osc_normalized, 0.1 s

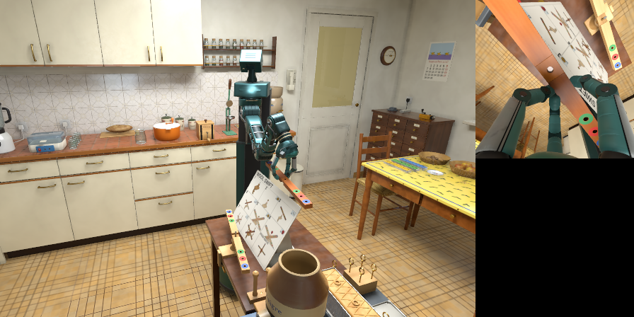R 588 249 1110, 5 1 -100, -63 -77 -4, 17, tips 0 -6 151, 32 19 153, -6 4 144. Base. Camera 1755 281 1599, -92 -20 -34, -21 98 0

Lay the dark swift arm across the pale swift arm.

[0.052, -0.114, -0.019, -0.002, -0.004, -0.025, 0.97, 0.000, 0.000, 0.000, 0.000, 0.000, 0.000, 0.000, 0.000, 0.000, 0.000, 0.000, 0.000]
